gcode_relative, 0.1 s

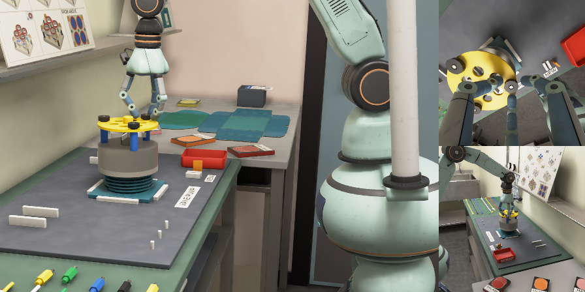R 478 92 189, 1 0 -100, -91 -41 -1, 36, tips 0 -26 146, 23 13 146, -22 13 146. Base. Camera 67 1431 465, 17 -95 -24, -98 -18 3

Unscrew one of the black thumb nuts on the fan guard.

G91 G1 X0.0 Y0.0 Z0.0 A0.0 B0.0 C0.0 S28.6
M100 (middle) 1.1 -0.6 0.0
